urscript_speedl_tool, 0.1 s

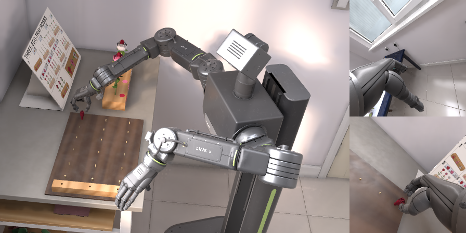R -261 1336 1566, 0 100 0, -100 0 9, 27, tips 13 20 104, 20 59 105, 5 59 105, -8 34 55, -18 33 50. L -12 1049 878, 0 100 0, 80 0 60, 81, tips 13 10 103, 18 -89 104, 3 -90 105, -11 -90 102, -24 -88 86. Base. Camera 1402, 6 65 76, 100 -10 0

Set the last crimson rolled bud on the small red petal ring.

speedl(in_tool([-0.003, 0.000, 0.030, 0.00, 0.00, 0.00]), a=5) # right
rq_move(170) # right
set_thumb([0.000, 0.000, 0.000]) # right
set_index([0.000, 0.000, 0.000]) # right
set_middle([0.000, 0.000, 0.000]) # right
set_ring([0.000, 0.000, 0.000]) # right
set_little([0.000, 0.000, 0.000]) # right
speedl(in_tool([0.000, 0.000, 0.000, 0.00, 0.00, 0.00]), a=5) # left
rq_move(0) # left
set_thumb([0.000, 0.000, 0.000]) # left
set_index([0.000, 0.000, 0.000]) # left
set_middle([0.000, 0.000, 0.000]) # left
set_ring([0.000, 0.000, 0.000]) # left
set_little([0.000, 0.000, 0.000]) # left
set_base([0.000, 0.000, 0.00])
